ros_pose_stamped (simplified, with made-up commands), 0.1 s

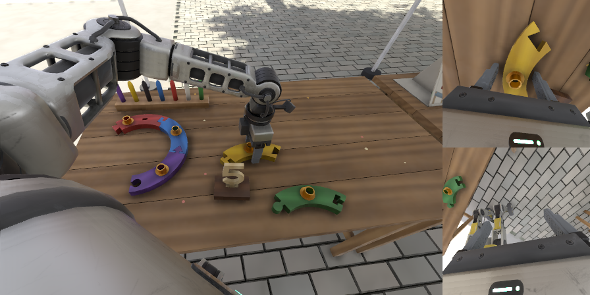R 306 -352 287, 0 0 -100, 0 -100 0, 110. L 460 148 19, 0 0 -100, -78 -62 0, 72. Base. Head 31 50. Camera 106 40 457, 55 33 -77, 52 -85 0
right_pose: {position: {x: 0.3063, y: -0.3516, z: 0.2866}, orientation: {x: 1.000, y: -0.001, z: 0.000, w: 0.000}}
right_gripper: {position: 0.1100}
left_pose: {position: {x: 0.4601, y: 0.1475, z: 0.0195}, orientation: {x: 0.900, y: -0.435, z: -0.002, w: 0.000}}
left_gripper: {position: 0.0716}
base: {forward: 0.0000, left: 0.0000, turn_left: 0.000}
head: {pan: 0.547, tilt: 0.878}

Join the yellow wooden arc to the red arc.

right_pose: {position: {x: 0.3064, y: -0.3513, z: 0.2867}, orientation: {x: 1.000, y: -0.001, z: 0.000, w: 0.000}}
left_pose: {position: {x: 0.4600, y: 0.1478, z: 0.0150}, orientation: {x: 0.901, y: -0.435, z: -0.001, w: 0.000}}
base: {forward: -0.0001, left: 0.0000, turn_left: 0.000}
